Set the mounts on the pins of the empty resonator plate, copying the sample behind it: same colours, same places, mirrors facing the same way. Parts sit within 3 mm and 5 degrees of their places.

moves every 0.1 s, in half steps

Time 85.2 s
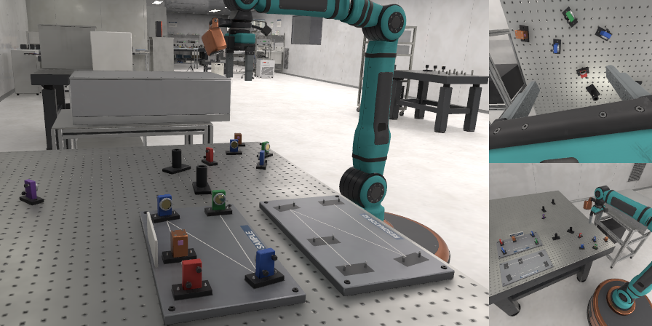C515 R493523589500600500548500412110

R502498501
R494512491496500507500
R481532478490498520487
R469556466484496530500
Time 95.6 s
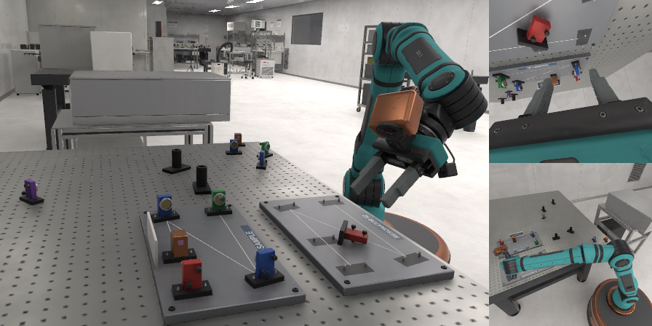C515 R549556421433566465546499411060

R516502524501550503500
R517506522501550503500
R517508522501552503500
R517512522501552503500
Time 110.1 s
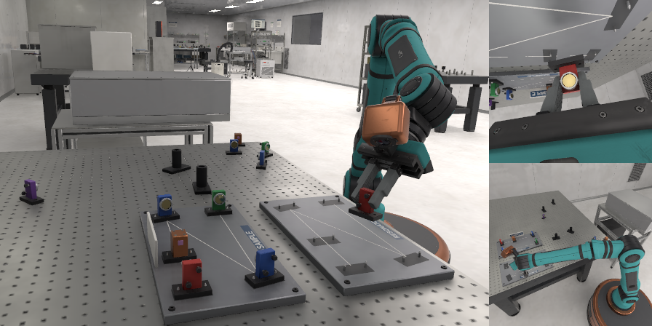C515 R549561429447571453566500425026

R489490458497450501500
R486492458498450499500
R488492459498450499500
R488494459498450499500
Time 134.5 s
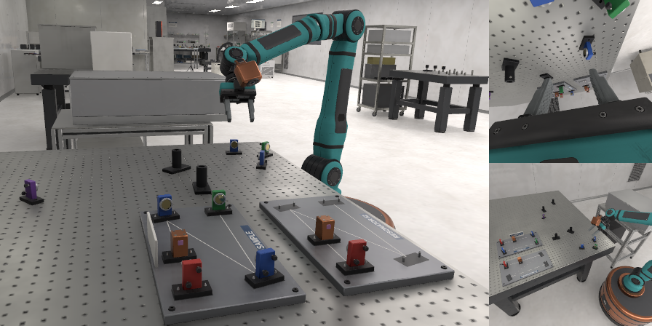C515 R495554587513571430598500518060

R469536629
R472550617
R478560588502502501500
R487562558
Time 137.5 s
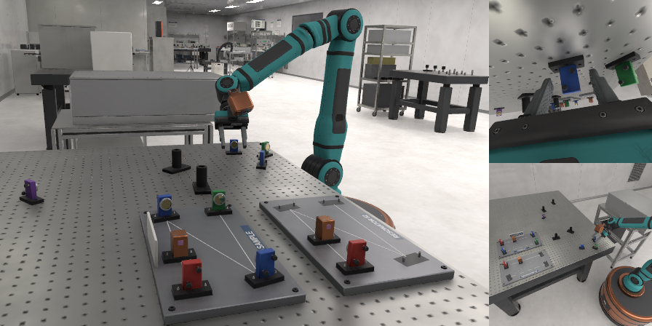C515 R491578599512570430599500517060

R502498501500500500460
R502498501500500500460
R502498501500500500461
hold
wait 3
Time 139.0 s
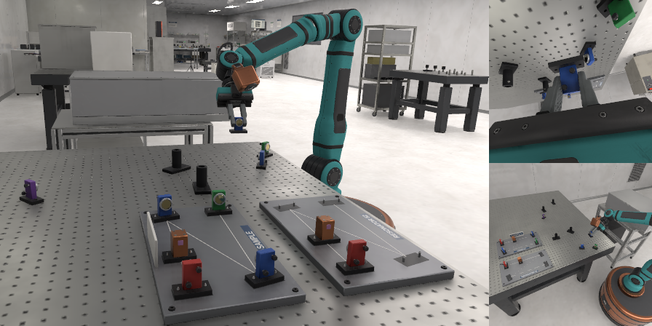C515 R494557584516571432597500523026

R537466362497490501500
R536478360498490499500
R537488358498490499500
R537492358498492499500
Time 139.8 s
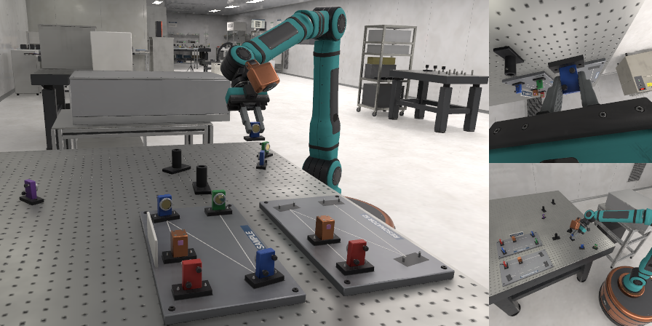C515 R506553535524571433594500533026

R537498358498490499500
R537498358498490499500
R535500357498490499500
R535500357498490499500
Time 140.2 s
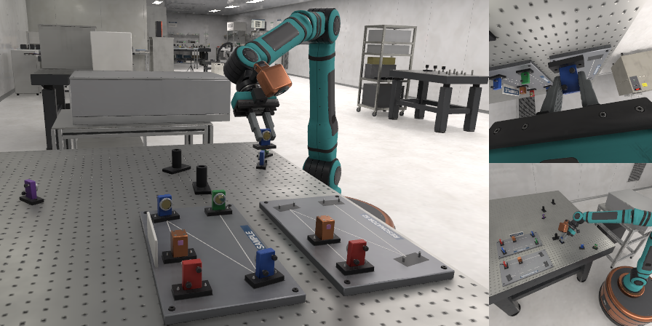C515 R512553514527571435592499538026

R535504357498492499500
R534508359498492499500
R533518360498492499500
R534528363497490501500
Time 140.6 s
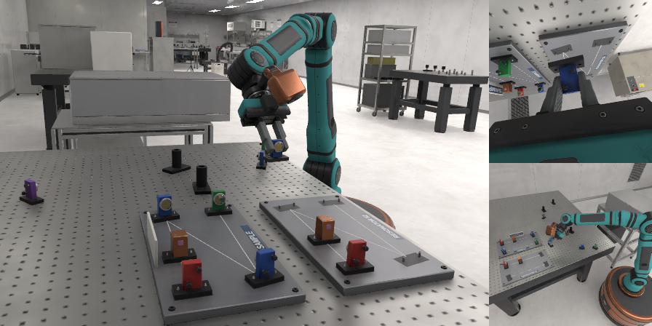C515 R518555488531571436590499543026

R532544374497490501500
R528558392498492499500
R518564426498494499500
R509562459498496499500
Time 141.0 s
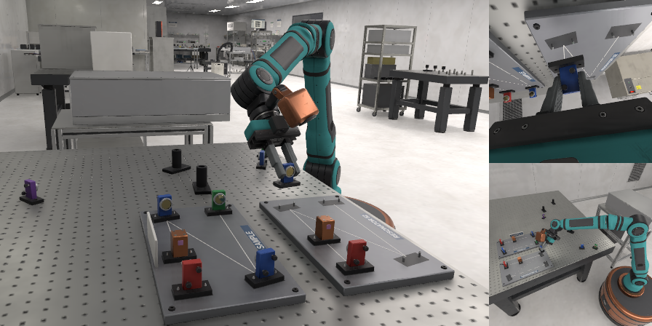C515 R522564471534570438588499547026

R504542486
hold
hold
hold
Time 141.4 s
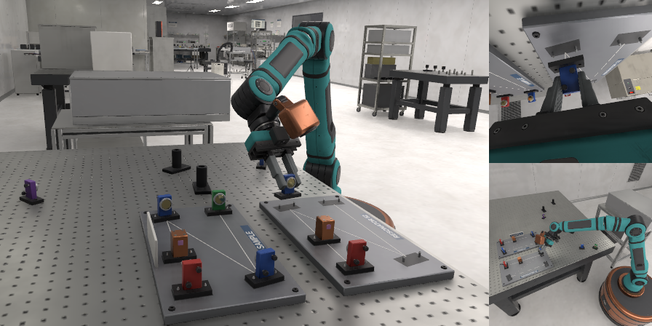C515 R523568469534570437588499548026

R499498502
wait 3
R498496503
hold
hold
R500504504
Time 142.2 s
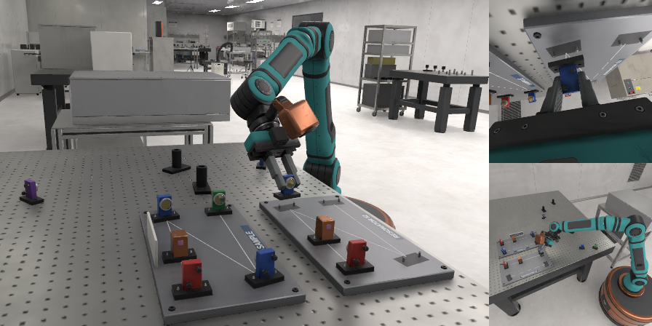C515 R522568469534570438588499548026

R501512503
R499520502
R499524502
R499522502
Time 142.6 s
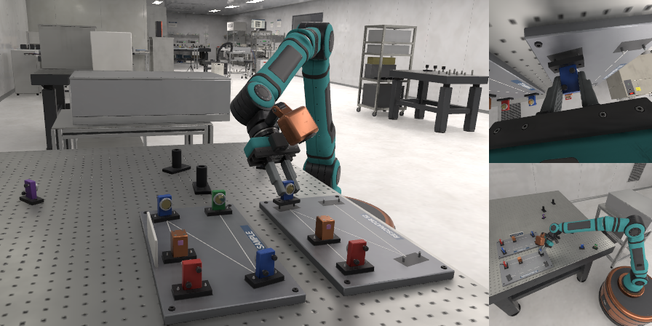C515 R522572469535570438588500548026

R501518503
R500512504500500500500
hold
hold
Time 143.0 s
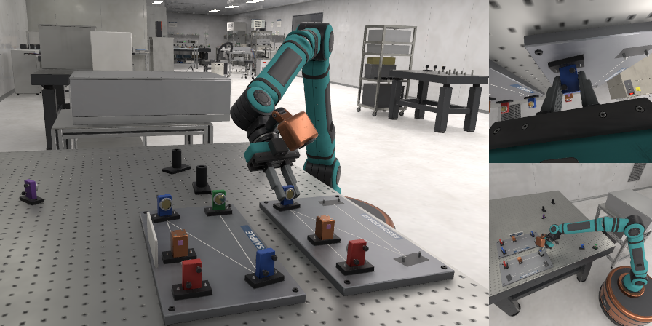C515 R522574469535570437588500548026

hold
R498498503500500500534
hold
hold
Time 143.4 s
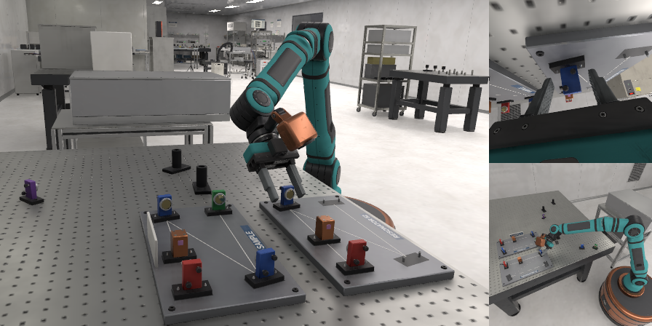C515 R522575469535570437588500548060

R501496503
hold
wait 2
R501464503
R500432507500498500500
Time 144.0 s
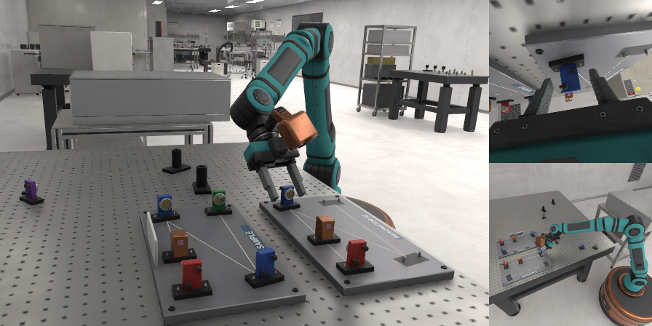C515 R522573469535570437588499548060

R498402529500496500500
R495396561500492500500
R492412596502490501500
R491432624502488501500
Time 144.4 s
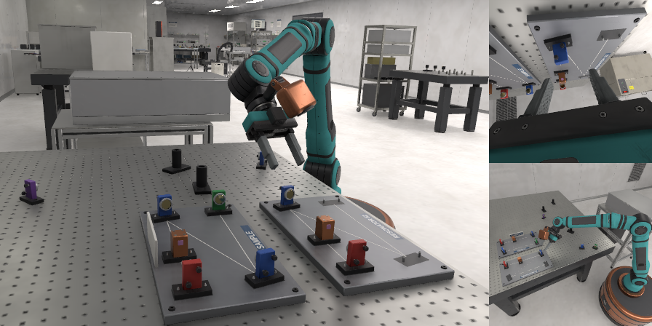C515 R521557480537570439586500552060

R488458639502488501500
R489474646502488501500
R489484649502488501500
R490490652502486501500
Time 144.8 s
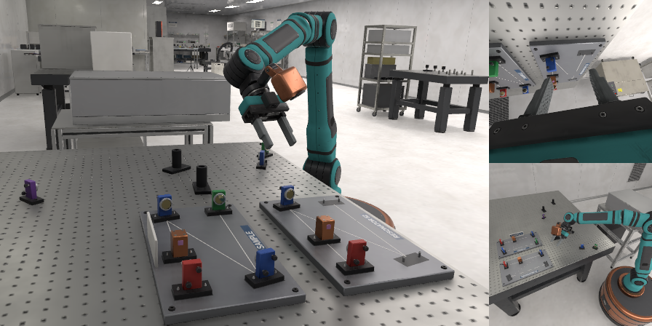C515 R520553503540571442582500557060

R487494652504486500500
R488498651504486500500
R488500651503488502500
R490500652503488502500
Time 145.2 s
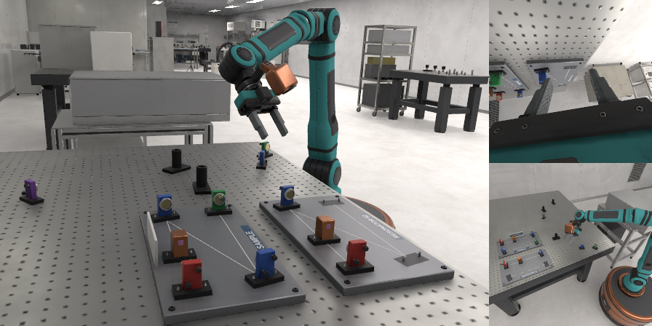C515 R518553527544571446578500563060

R489500653503488502500
R488500651503486502500
R488500651502486501500
R488502651502488501500
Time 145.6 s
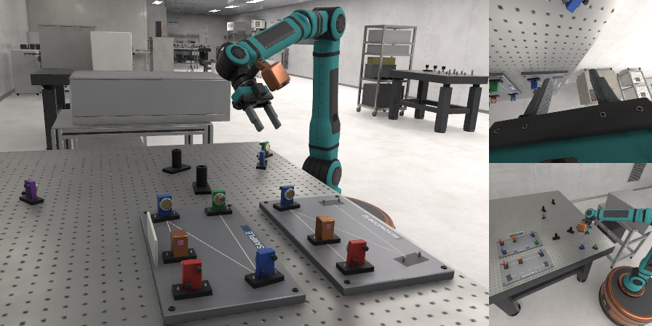C515 R516553552547572449573501569060

R488504651503488502500
R488508651503488502500
R488514651503486502500
R489522649503486502500
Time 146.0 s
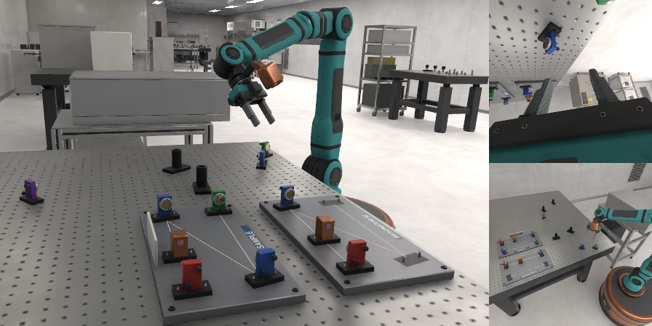C515 R514554577550573453568501573060

R489536642503486502500
R490550628503488502500
R493562597504490500500
R497564564504492500500
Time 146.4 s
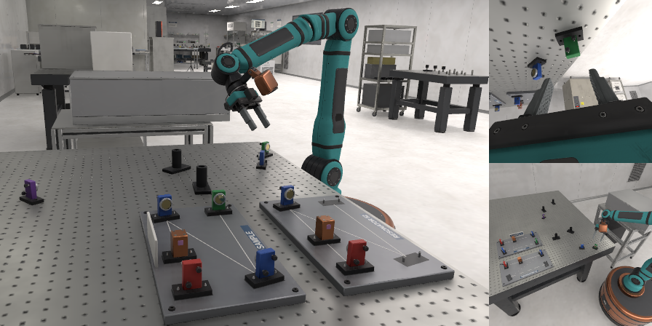C515 R512562596552574457563500578060

R500546533
R500526514502496501500
hold
hold
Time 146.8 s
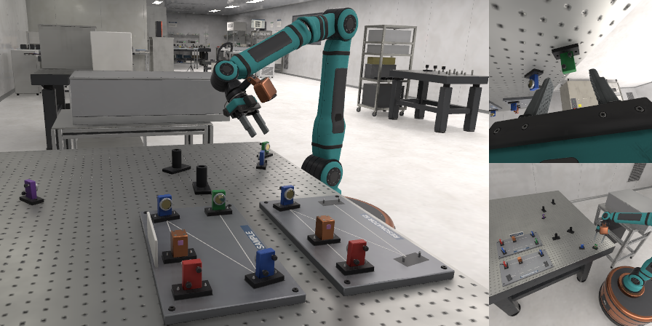C515 R512567599553574459561500579060

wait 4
R503498499
hold
hold
hold
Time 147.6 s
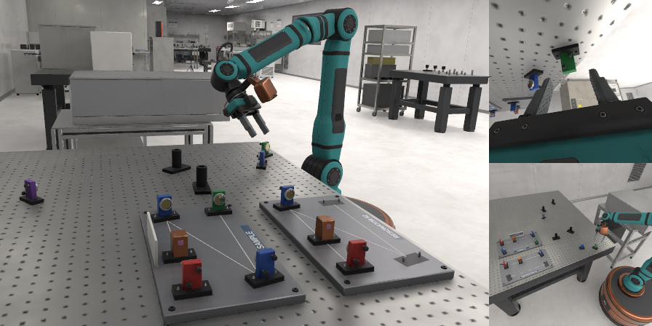C515 R512567599553574459561500579060

R509508494
R516518489
R524528480
R528534478
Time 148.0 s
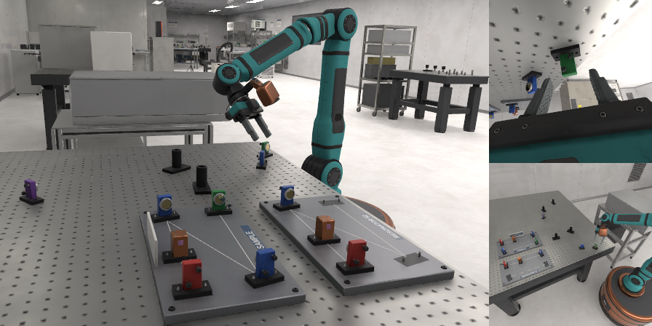C515 R514570596553574459561500579060

R525538478
R521538485500502500500
R513534491
R507528497
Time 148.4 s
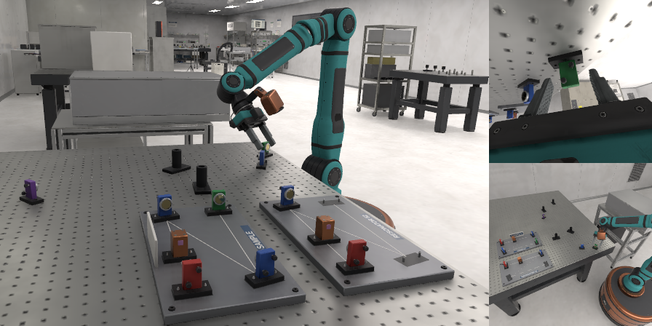C515 R517577594553574459562500578060

R503516499
R502508501
hold
R502500501500500500460
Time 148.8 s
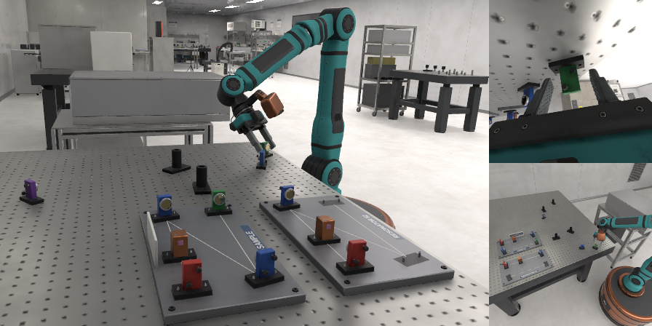C515 R518578594553574459562500578060

R502498501500500500460
R502498501500500500460
R502498501500500500474
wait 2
R502476501
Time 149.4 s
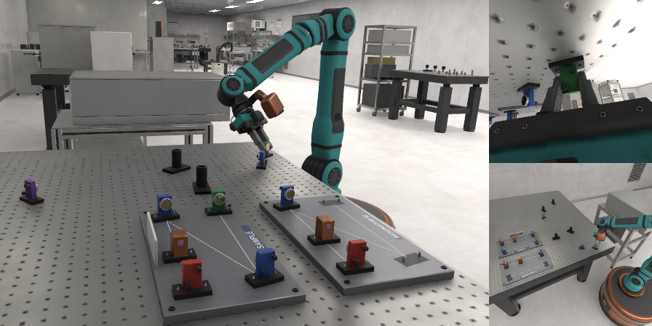C515 R518579594553574459562499578026

R502452497500502500500
R506420483499508502500
R510400461500512500500
R519398432498516499500
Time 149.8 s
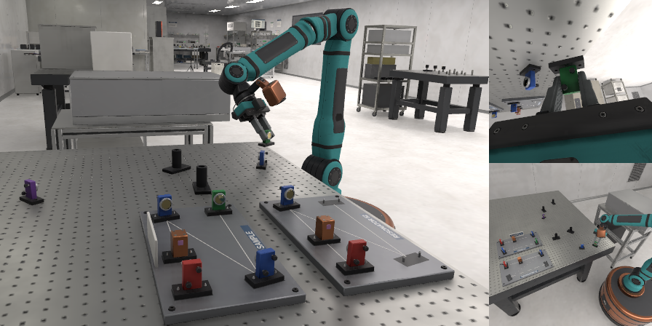C515 R518566590551575457565500576026

R525410407498518499500
R532432385498518499500
R536448371498518499500
R538466364498518499500
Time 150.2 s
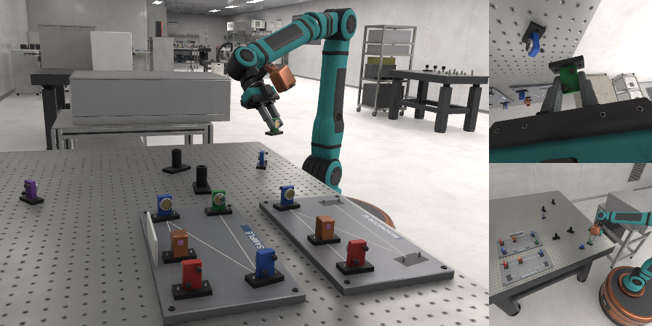C515 R523555571546575452573499569026

R539476362497520501500
R539486362497520501500
R539492362496520500500
R541496360497518498500
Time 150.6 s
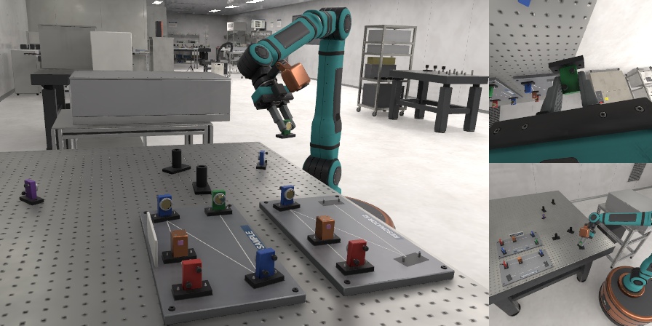C515 R530553548541575447580499560026

R541498360497518498500
R539496359498518499500
R538498361497520501500
R538498361497520501500
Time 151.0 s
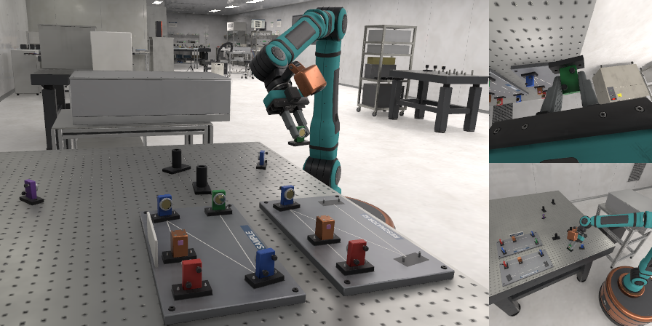C515 R535553528536574444585499553026

R539500362497520501500
R538504361497518501500
R538508361498518499500
R537516362498518499500
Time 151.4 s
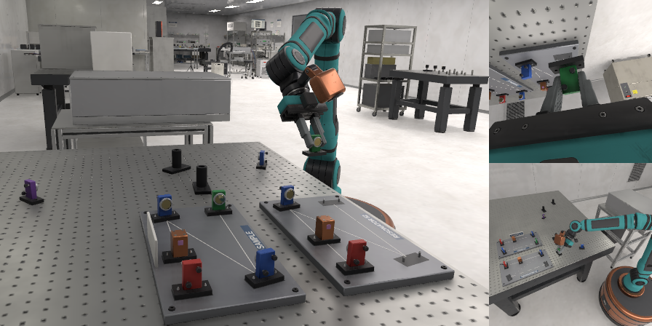C515 R542554502529574440590499543026

R536526367498520499500
R533544379497518501500
R528558395497518501500
R519564429497514501500
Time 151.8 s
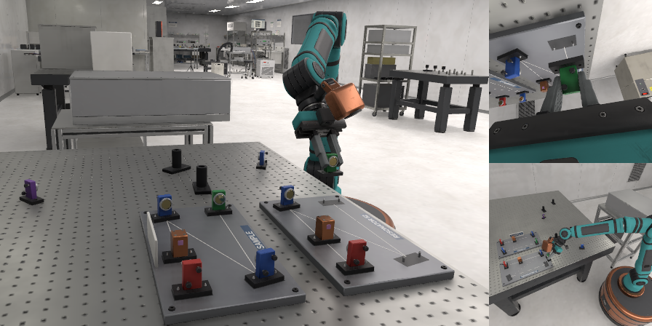C515 R548562482523574437594499533026

R510560461
R503540488498506499500
R499520497
hold
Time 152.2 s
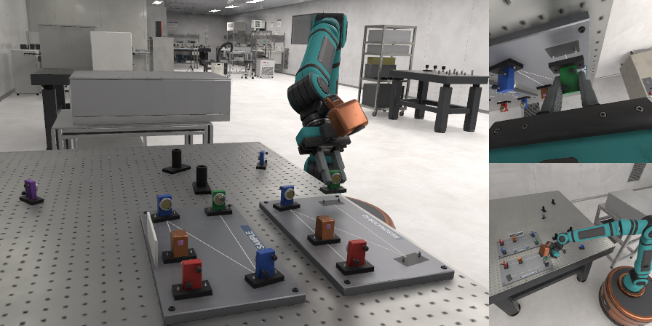C515 R548568479521573435595499530026

hold
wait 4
R500496504
hold
hold
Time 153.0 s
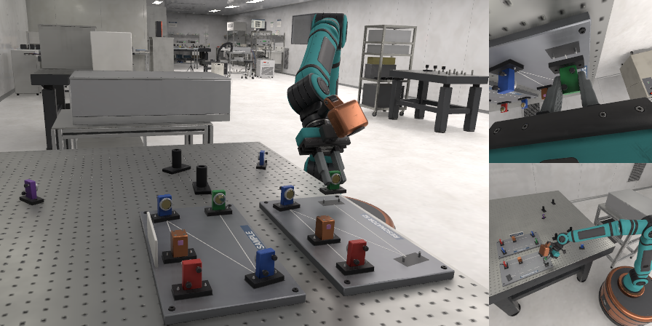C515 R548569479521573435595499530026

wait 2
R499504502
R497514501
R497522501
R497524501
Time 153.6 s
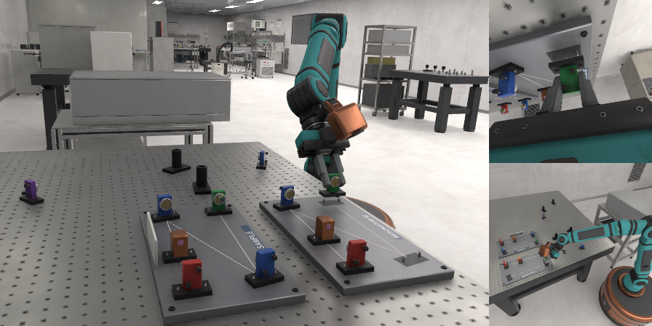C515 R548571479521573435595499530026

R499522502
R499518502
R499512502
hold
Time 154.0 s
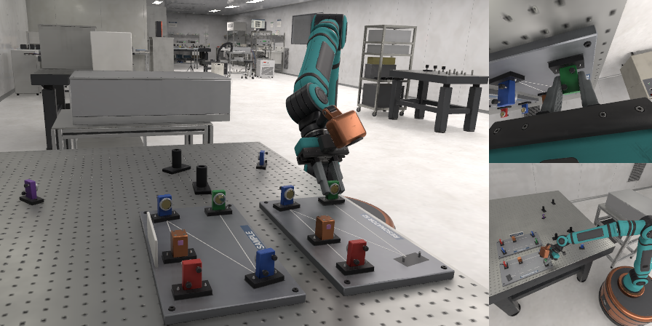C515 R548575479521573435595499530026

hold
hold
R501498503500500500534
hold
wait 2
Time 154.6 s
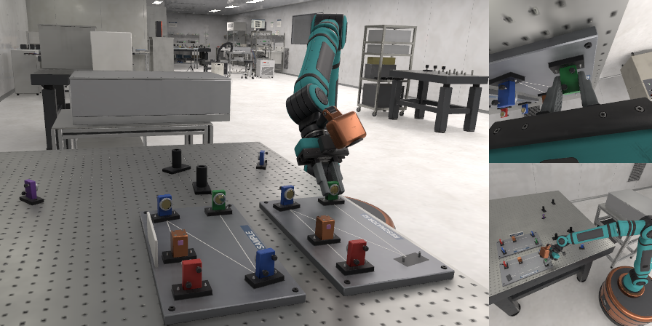C515 R548575479521574435595499530036

hold
hold
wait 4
R499464502
R497432508500496500500
